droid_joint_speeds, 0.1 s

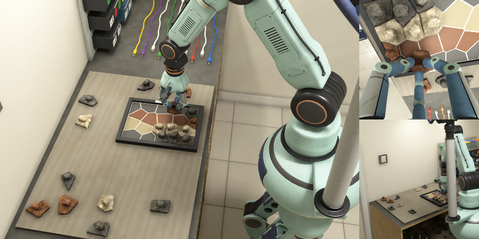R joints 21 31 116 3 28 18, 408 -158 91, 0 0 -100, 75 -66 0, 17, tips 0 -18 146, 14 8 146, -14 8 147. Torso joints 315. Base. Camera 222 876 1145, 11 -67 -73, -99 -17 1

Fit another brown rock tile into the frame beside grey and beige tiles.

[0.04, -0.02, 0.15, 0.12, -0.12, 0.12, 0.98, 0.000, 0.000, 0.000, 0.000, 0.000, 0.000, 0.000, 0.000, 0.000, 0.000, 0.000, 0.000, 0.00]
